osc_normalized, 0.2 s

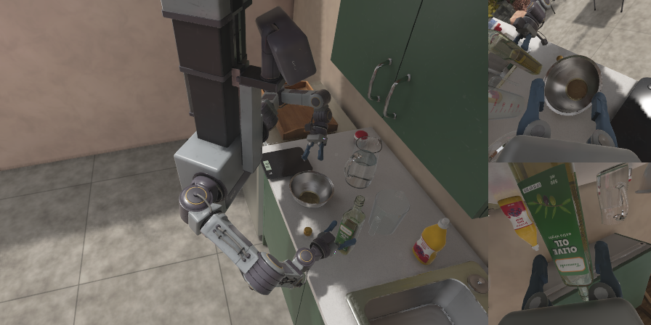R 432 39 128, 48 88 -2, -88 48 0, 72. L 229 297 178, 11 -81 -57, -79 28 -55, 72. Base. Camera 439 -660 1101, -34 62 -71, 89 46 -3

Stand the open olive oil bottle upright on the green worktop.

[-0.085, -0.158, 0.107, -0.198, 0.102, -0.002, -1.00, 0.000, 0.000, 0.000, 0.000, 0.000, 0.000, -1.00, 0.000, 0.000, 0.000]
